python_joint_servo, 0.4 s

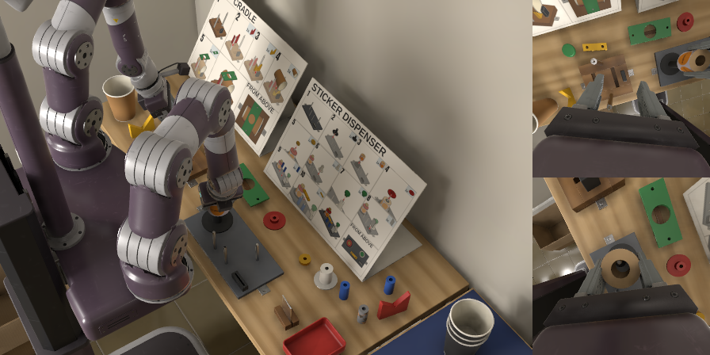R joints -34 21 60 93 127 22 12, 317 66 97, 10 42 -90, 97 -24 -1, 55. L joints 31 10 33 132 113 18 12, 319 271 197, 32 -14 -94, -41 -91 -1, 60. Torso joints 802. Base. Camera -166 -949 1504, 34 55 -76, 85 -53 -1
right.servo_j([-0.599, 0.371, 1.040, 1.623, 2.223, 0.377, 0.208])
right.gripper.move(0.055)
left.servo_j([0.540, 0.169, 0.582, 2.304, 1.976, 0.310, 0.209])
left.gripper.move(0.060)
torso.move(0.802)
base.move(0.000, 0.000, 0.000)

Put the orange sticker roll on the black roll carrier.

right.servo_j([-0.627, 0.385, 1.044, 1.600, 2.245, 0.371, 0.214])
right.gripper.move(0.045)
